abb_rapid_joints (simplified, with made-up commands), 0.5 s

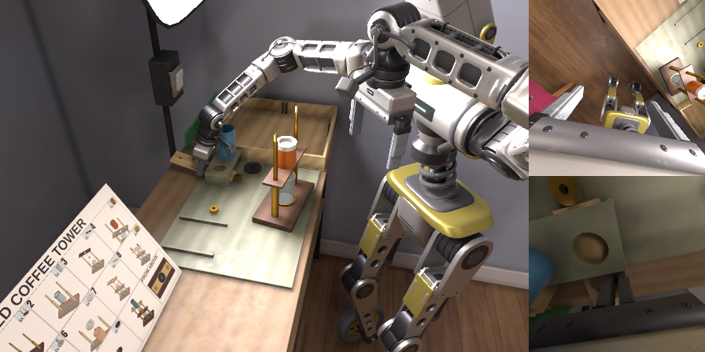R joints 78 59 -106 74 -104 54 -122, 511 -450 847, 22 -15 -96, 57 82 0, 7. L joints 138 41 -98 112 133 -99 72, 312 138 1247, 0 0 -100, 0 -100 0, 110. Torso joints 468. Base. Camera 727 667 1664, -29 -74 -60, -93 37 -1
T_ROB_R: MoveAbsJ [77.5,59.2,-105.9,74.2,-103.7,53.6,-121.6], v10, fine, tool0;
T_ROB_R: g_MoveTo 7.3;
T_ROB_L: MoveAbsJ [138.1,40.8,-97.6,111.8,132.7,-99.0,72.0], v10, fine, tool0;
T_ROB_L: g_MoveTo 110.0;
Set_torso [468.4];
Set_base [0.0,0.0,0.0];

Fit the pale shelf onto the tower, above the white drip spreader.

T_ROB_R: MoveAbsJ [77.8,59.3,-106.0,73.9,-108.2,51.1,-119.1], v40, fine, tool0;
T_ROB_R: g_MoveTo 0.0;
Set_base [0.0,0.1,0.0];
